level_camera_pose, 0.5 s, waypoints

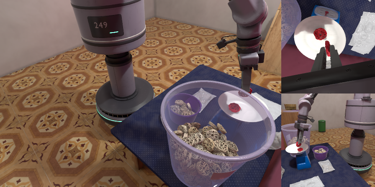R 362 413 490, 19 97 -16, 35 8 93, 13. Camera 654, -5 65 76, 100 7 0
R591603373519597484535508593013

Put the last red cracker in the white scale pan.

R592614373521597484535508593010
